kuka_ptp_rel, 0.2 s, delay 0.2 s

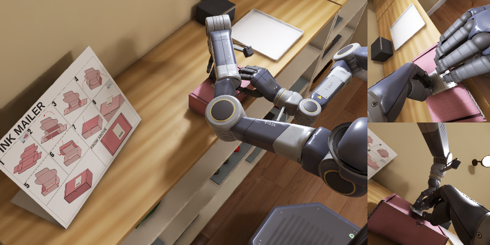R joints 35 44 -115 109 -54 -88 92, 490 -38 903, 83 -2 -56, 56 0 83, 18, tips 15 30 124, 21 64 126, 4 63 126, -12 63 122, -27 65 109. L joints -1 79 -70 48 75 -83 -39, 567 -34 875, 1 37 -93, -11 92 37, 0, tips 13 -38 123, 21 -46 122, 4 -46 123, -12 -50 122, -28 -53 109. Torso joints 513. Base. Camera 87 763 1816, 38 -49 -79, -78 -63 1

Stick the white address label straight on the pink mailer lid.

R: PTP_REL {A1 9.13, A2 5.34, A3 -3.47, A4 6.81, A5 6.06, A6 2.50, A7 0.05}
R: GRIP(18.4)
L: PTP_REL {A1 -0.06, A2 0.18, A3 0.07, A4 -0.09, A5 0.07, A6 -0.15, A7 -0.01}
